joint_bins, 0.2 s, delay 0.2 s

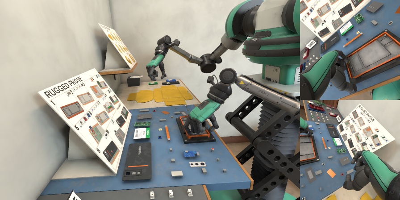R joints 27 41 -10 112 67 -87 -10, 467 -203 168, -11 11 -99, 74 67 -1, 22, tips 16 21 106, 17 73 107, 6 44 75, -10 40 66, -21 39 59. L joints -7 17 -30 133 -9 -91 36, 332 101 24, -13 -1 -99, -99 -6 13, 35, tips 15 -12 112, 15 -81 112, 7 -43 74, -10 -40 66, -22 -39 59. Torso joints 286. Base. Camera 500 627 349, 2 -95 -32, -100 0 -8

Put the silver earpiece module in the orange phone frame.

128 128 128 128 128 128 128 58 128 128 128 128 128 128 128 128 128 128 128 128 128 128 128 136 128 125 128 139 129 115 47 129 123 127 129 134 127 128 128 128 128 128 128 128 128 128 128 128 128 128
